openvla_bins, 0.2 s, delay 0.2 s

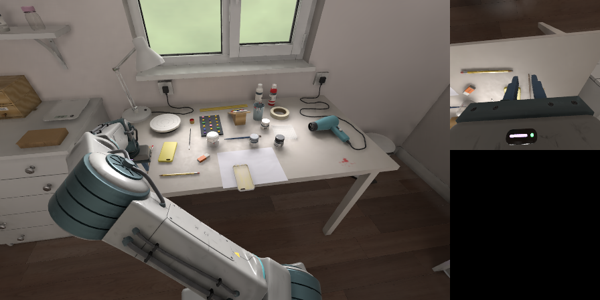R -321 70 772, -3 55 84, -99 10 -11, 27. Base. Head -11 42. Camera 1421, 0 -74 -67

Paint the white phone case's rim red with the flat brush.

128 128 128 128 128 128 63 172 128 128 128 128
